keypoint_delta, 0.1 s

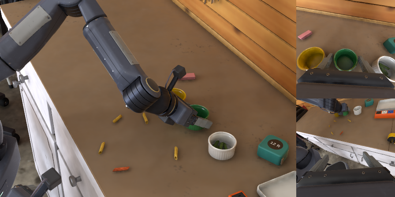R -165 722 609, 30 66 69, 79 24 -57, 110. L 124 832 1026, 64 63 43, 56 0 -83, 82. Camera 861, 0 60 80, 100 1 0

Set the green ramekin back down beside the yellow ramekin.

R500500500 L499499500
